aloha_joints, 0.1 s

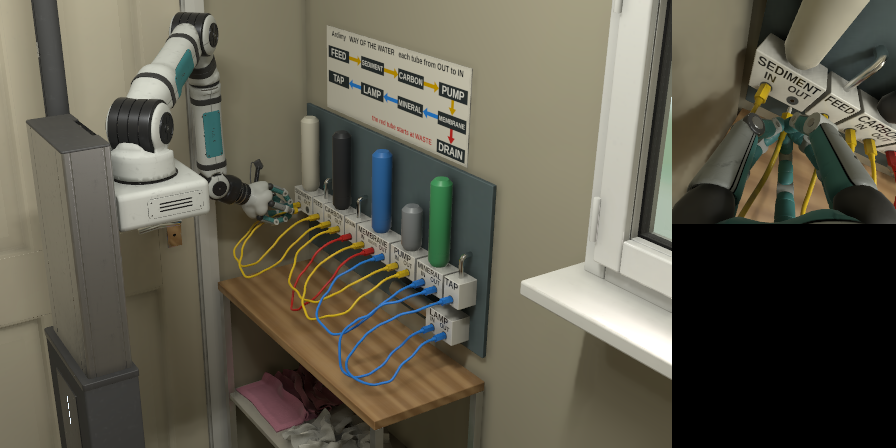R joints -45 62 114 45 -58 114, 563 293 1011, 87 3 -49, -19 -90 -40, 7, tips 0 -10 146, 9 -3 144, 7 9 146, -6 12 146, -11 -4 145. Torso joints 935. Base. Camera -578 -1834 1956, 48 79 -38, 85 -52 -1
[-0.785, 1.078, 1.986, 0.778, -1.007, 1.983, 0.05, 0.000, -0.010, 0.146, 0.009, -0.003, 0.144, 0.007, 0.009, 0.146, -0.006, 0.012, 0.146, -0.011, -0.004, 0.145, 0.935, 0.000, 0.000, 0.000]

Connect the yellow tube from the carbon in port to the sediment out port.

[-0.773, 1.097, 1.954, 0.783, -1.014, 1.970, 0.11, 0.000, 0.012, 0.130, -0.017, 0.006, 0.123, -0.012, -0.017, 0.121, 0.011, -0.015, 0.122, 0.017, 0.006, 0.123, 0.935, 0.000, 0.000, 0.000]
